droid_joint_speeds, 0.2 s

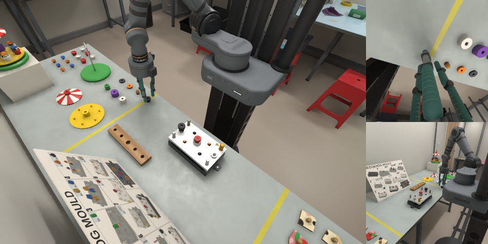R joints 94 -71 35 131 -4 17 -93, 312 -266 45, -1 0 -100, 91 -42 -1, 43. Torso joints 763. Base. Camera 694 293 657, -48 -41 -78, -67 74 3

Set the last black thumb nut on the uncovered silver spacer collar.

[-0.01, 0.01, 0.02, -0.02, -0.01, 0.01, 0.00, 0.67, 0.000, 0.000, 0.000, 0.00]
